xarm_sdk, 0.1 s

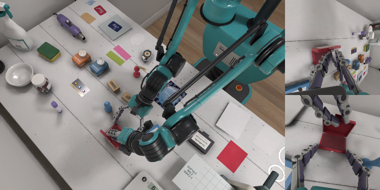R 733 -108 17, 71 -1 -71, -1 -100 0, 94. L 789 -100 90, 13 -61 -78, 17 -76 63, 19. Camera 888 120 916, -32 -28 -90, -70 72 3
right.set_servo_cartesian([732.6, -108.0, 16.8, 179.8, -44.9, -0.2])
right.set_gripper_position(689)
left.set_servo_cartesian([789.1, -99.8, 89.8, 141.2, 0.3, 12.1])
left.set_gripper_position(141)

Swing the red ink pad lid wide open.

right.set_servo_cartesian([732.0, -105.7, 16.7, 179.7, -44.8, 0.6])
right.set_gripper_position(654)
left.set_servo_cartesian([806.1, -102.0, 81.3, 136.3, 0.1, 19.6])
left.set_gripper_position(137)
